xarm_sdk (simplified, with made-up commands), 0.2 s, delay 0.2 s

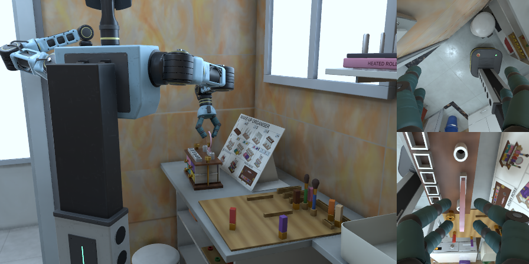R 516 -182 215, -31 -22 -92, 58 -82 0, 30, tips 18 -23 131, 19 23 131, -19 23 131, -19 -23 131. L 353 336 450, 0 0 -100, 0 -100 0, 112, tips 19 66 131, 19 -66 131, -19 -66 131, -19 66 131. Base. Camera -952 -696 568, 91 35 -21, 36 -93 -1
right.set_servo_cartesian([516.4, -181.8, 214.5, -179.9, 22.4, 35.3])
right.set_gripper_position(231)
right.move_thumb(18.4, -23.5, 131.0)
right.move_index(18.6, 23.0, 130.7)
right.move_middle(-18.6, 23.1, 131.1)
right.move_ring(-18.6, -22.9, 131.1)
left.set_servo_cartesian([353.3, 336.2, 450.4, 180.0, 0.1, 0.0])
left.set_gripper_position(850)
left.move_thumb(18.6, 66.1, 131.0)
left.move_index(18.6, -66.1, 131.0)
left.move_middle(-18.6, -66.1, 131.0)
left.move_ring(-18.6, 66.1, 131.0)
base.move(0.0, 0.0, 0.0)

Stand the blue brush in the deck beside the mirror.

right.set_servo_cartesian([515.9, -182.3, 219.1, -179.9, 22.4, 35.3])
right.set_gripper_position(254)
right.move_thumb(18.4, -25.4, 130.9)
right.move_index(18.6, 24.3, 130.6)
right.move_middle(-18.6, 25.0, 131.1)
right.move_ring(-18.6, -24.6, 130.9)
left.set_servo_cartesian([353.1, 336.2, 450.5, 180.0, 0.0, 0.0])
